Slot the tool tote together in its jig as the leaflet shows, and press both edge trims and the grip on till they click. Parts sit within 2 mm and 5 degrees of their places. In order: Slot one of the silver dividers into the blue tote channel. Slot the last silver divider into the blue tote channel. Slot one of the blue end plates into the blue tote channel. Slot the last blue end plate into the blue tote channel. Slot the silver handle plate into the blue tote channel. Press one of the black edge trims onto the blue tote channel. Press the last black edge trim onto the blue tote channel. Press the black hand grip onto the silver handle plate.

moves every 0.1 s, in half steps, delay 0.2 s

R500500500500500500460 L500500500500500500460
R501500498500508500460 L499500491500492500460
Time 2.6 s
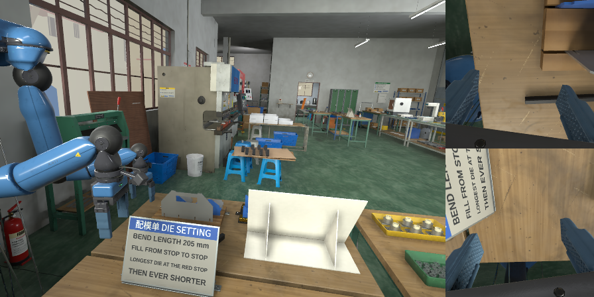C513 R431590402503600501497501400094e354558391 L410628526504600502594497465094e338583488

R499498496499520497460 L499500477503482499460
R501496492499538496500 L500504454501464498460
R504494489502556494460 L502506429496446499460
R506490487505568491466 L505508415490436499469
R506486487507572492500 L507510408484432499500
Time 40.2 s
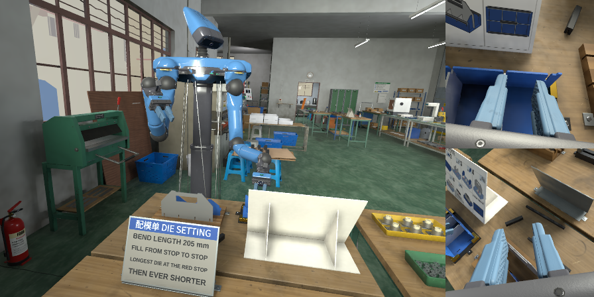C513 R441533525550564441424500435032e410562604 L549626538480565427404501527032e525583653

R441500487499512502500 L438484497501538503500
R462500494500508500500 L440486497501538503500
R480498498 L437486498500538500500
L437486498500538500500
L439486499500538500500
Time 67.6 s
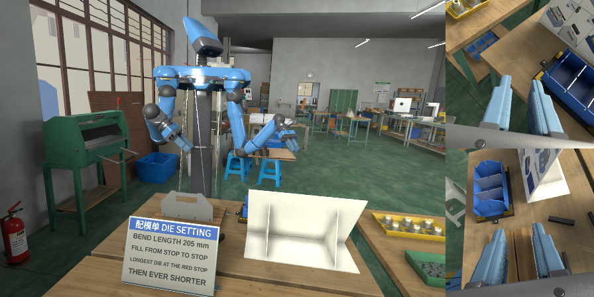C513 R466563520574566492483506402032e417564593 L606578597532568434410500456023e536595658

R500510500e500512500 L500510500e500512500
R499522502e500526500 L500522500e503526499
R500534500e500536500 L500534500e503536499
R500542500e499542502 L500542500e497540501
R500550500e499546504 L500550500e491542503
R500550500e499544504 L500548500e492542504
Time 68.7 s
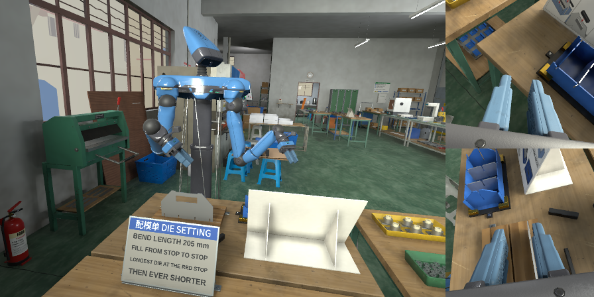C513 R466581520574566492483506402032e417581594 L606596597532568434410500456023e534612659

R500540500e500540500 L500542500e497540501
R500536500e500538500 L500536500e500540500
R500536500e500538500 L499536502e503540499
R500538500e500542500 L499538502e500540500
R500540500e499542502 L500540500e500540500
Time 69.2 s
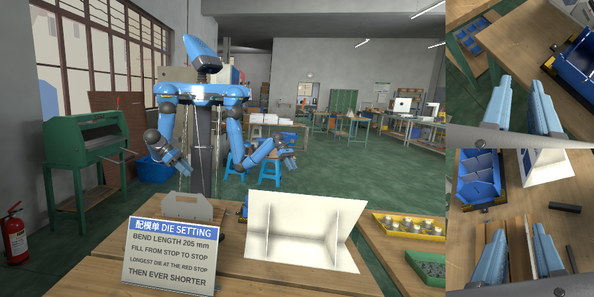C513 R466592520574566492483506402032e417592594 L606607597532568434410500456023e535623659

R500540500e499542502 L500540500e498540499
R500538500e500540500 L500538500e500540500
R499536502e500540500 L500536500e503540499
R499530502e501538498 L500530500e508538496
R500520500e499526496 L500518500e508528496
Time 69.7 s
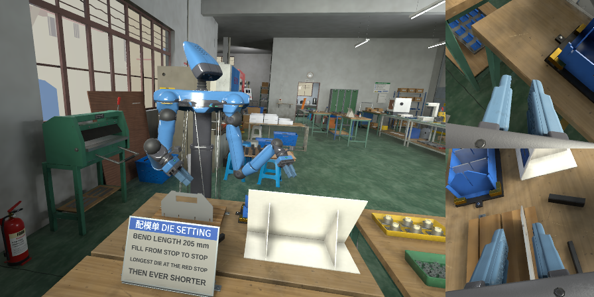C513 R466603519574566492483506402032e417603594 L606618597532568434410500456023e535634659

Le505512497
hold
L499502502
L499502502
hold
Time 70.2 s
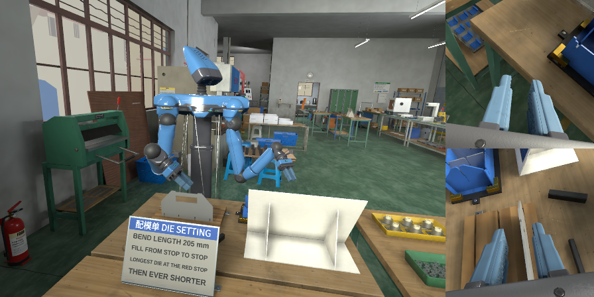C513 R466607519574567492483506402032e417608593 L606622597532568434410500456023e536640658

R500502500
R500506500
R502514501
R506526500
R510534501498500499500
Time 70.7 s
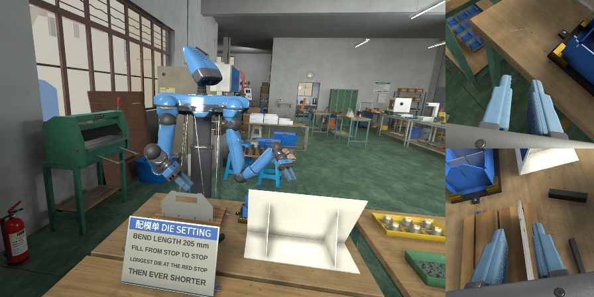C513 R466608519574567492483506402032e417608594 L606623597532568434410500456023e536640658

R513538500
R511536499
R509528499
R506518500
hold
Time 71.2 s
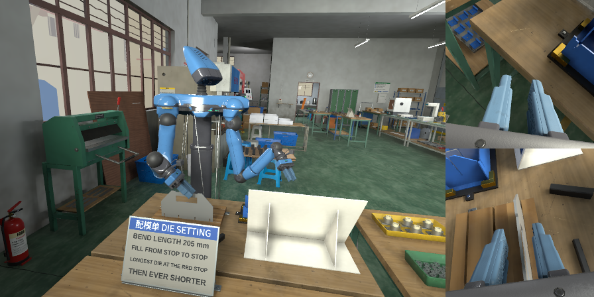C513 R469618519574566491483506402032e418612597 L606623597532568434410500456023e536640658

R500502500
R500500500500500500468
hold
hold
hold
hold
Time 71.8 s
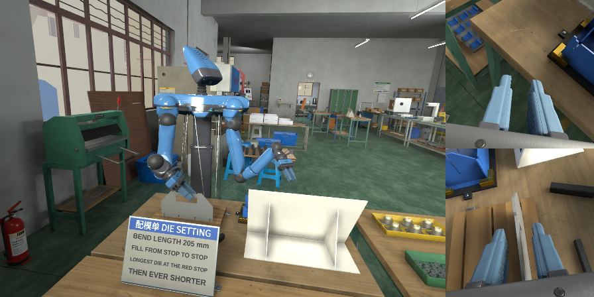C513 R470619519574566491483506402031e418612597 L606623597532568434410500456023e536640658

hold
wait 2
R500484500
R502464501
R508436502
R521418507
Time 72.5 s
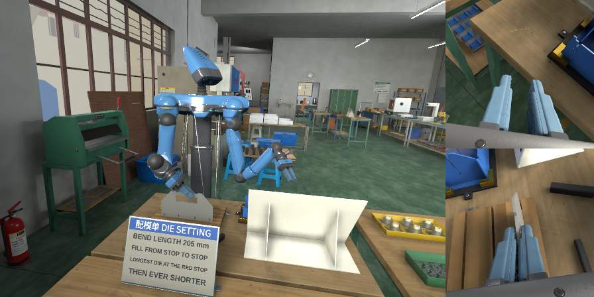C513 R470619519574566491483506402007e418612597 L606623597532568434410500456023e536640658

R546420513
R570434517
R588454520497500501500
R598472522
R600480522
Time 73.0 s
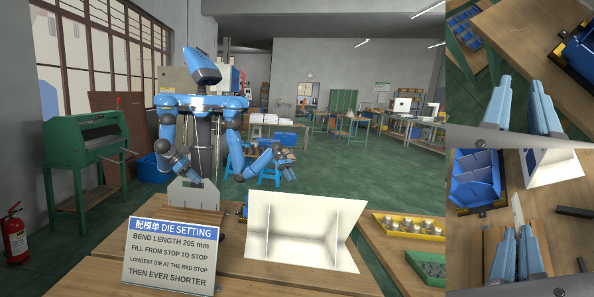C513 R479600521574566491483506402007e424605592 L606623597532568434410500456023e536640658

R599484524
R599486524498500499500
R599484524
R599484524497500501500
R599484524
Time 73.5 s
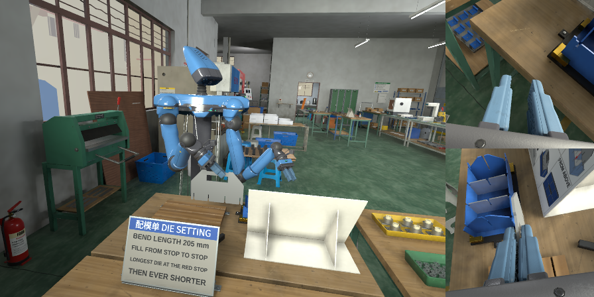C513 R507595527574567490483504401007e439602594 L606623597532568434410500456023e536640658

R598484524
R598484524498500499500
R599484524496500499500
R599484524
R598484524
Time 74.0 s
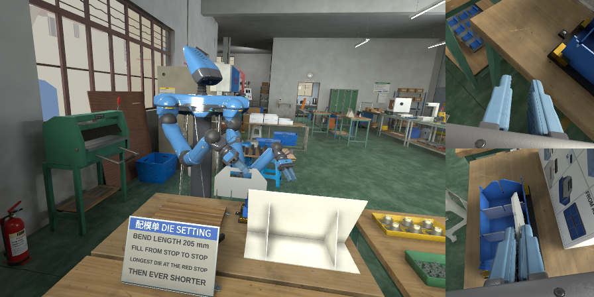C513 R535591534573567490484503401007e455594597 L606623597532568434410500456023e536640658

R598486524498502499500
R596494523
R588504520497500501500
R561514514
R531522508498500499500
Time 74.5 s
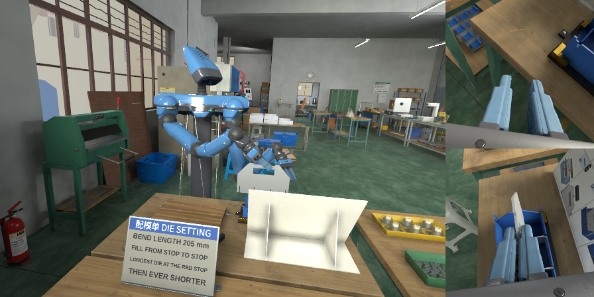C513 R563589540574566488483501401007e469581601 L606623597532568434410500456023e536640658

R510516501
hold
hold
hold
hold
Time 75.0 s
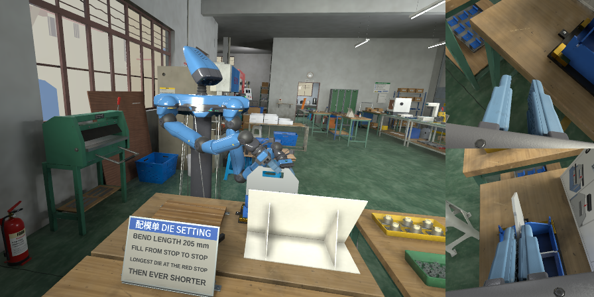C513 R573593542574566487483500401007e474576603 L606623597532568434410500456023e536640658

hold
R497502501
R497504501
R498508499500502500500
R500510500
R499514502
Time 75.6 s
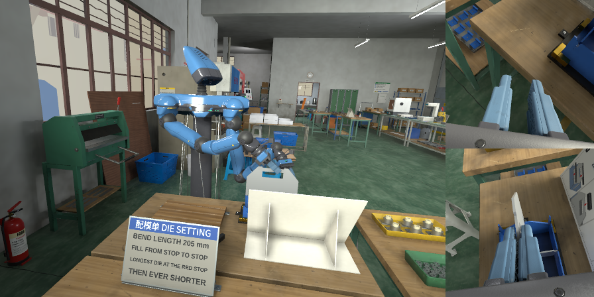C513 R572593542574566487483500401007e474576603 L606623597532568434410500456023e536640658

R499518502
R497524501
R497528501
R500524500
R500518500
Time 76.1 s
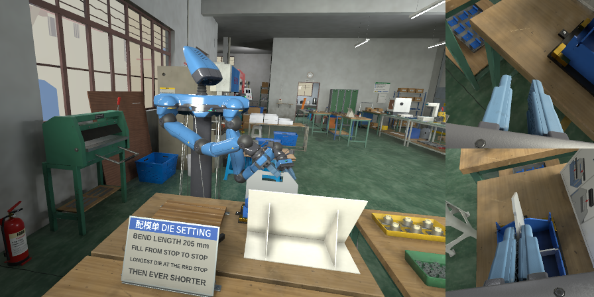C513 R572599542574566487482500402007e473579604 L606623597532568434410500456023e536640658

R499520502
R497528501
R497534501
R500536500
R500536500
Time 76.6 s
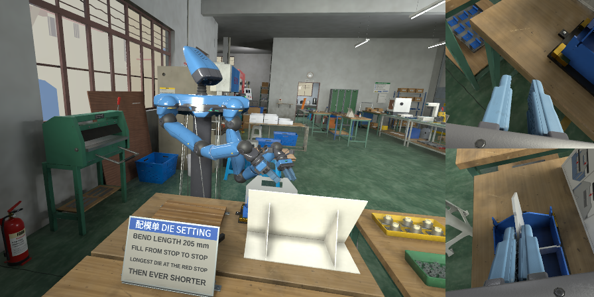C513 R572606542574566487483500402007e472582604 L606623597532568434410500456023e536640658

R499534502
R497528501
R497522501
R498516499
R498510499
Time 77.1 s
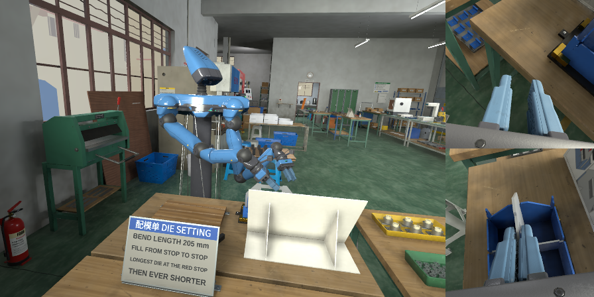C513 R572616542574566487482500402007e472585605 L606623597532568434410500456023e536640658

hold
R499504502
R499504502502500501500
hold
hold
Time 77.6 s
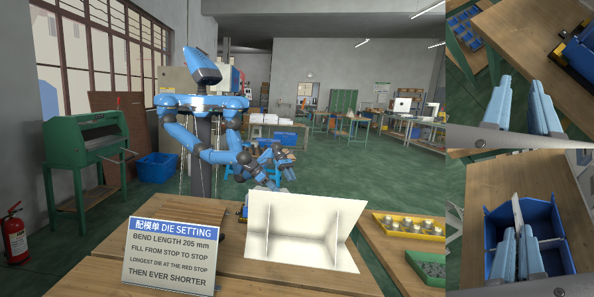C513 R572618542574566487482500402007e472585605 L606623597532568434410500456023e536640658

R500502500500500500516
R500500500
hold
hold
hold
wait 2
